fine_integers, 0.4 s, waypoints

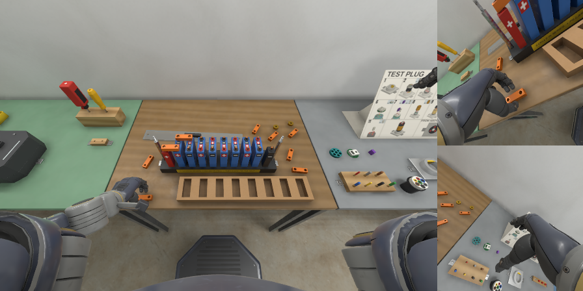R 450 -567 354, 0 -1 -100, 100 1 0, 96, tips 15 -12 123, 21 106 124, 4 106 125, -13 107 122, -28 104 102. L 303 281 30, 0 -1 -100, -100 -5 0, 30, tips 15 -24 124, 24 -69 125, 6 -70 125, -10 -40 66, -22 -39 59. Base. Head 0 54. Camera 104 -1 627, 58 0 -81, 0 -100 0
45019,-56728,35385,22088,22259,-78,9600,1498,-1203,12307,2110,10565,12424,397,10634,12532,-1252,10669,12162,-2813,10436,10222,30331,28106,3003,22755,-21586,65,2988,1519,-2438,12417,2409,-6889,12516,631,-6964,12524,-995,-3989,6613,-2169,-3917,5948,0,0,0,-15,9489

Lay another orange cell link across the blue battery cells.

45013,-56709,35437,22081,22260,-81,9600,1492,-1200,12307,2112,10562,12425,393,10631,12533,-1256,10666,12164,-2816,10434,10224,30307,28153,1594,22761,-21569,74,869,1523,-3407,12373,2367,-6002,12479,633,-6047,12486,-999,-3981,6612,-2151,-3947,5937,1,1,2,-11,9488
